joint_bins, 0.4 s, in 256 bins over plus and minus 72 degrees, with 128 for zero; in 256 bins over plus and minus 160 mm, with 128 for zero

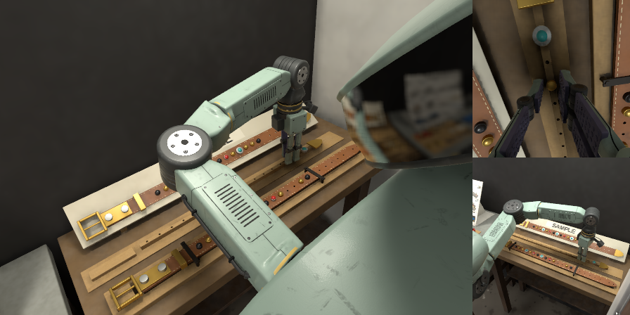R joints -11 107 87 91 73 93 19, 661 -320 22, 0 0 -100, -98 18 0, 21. Torso joints 580. Base. Camera 139 205 576, 67 -44 -60, -60 -80 -8

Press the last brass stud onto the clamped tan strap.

128 128 128 128 128 128 128 1 128 128 128 128
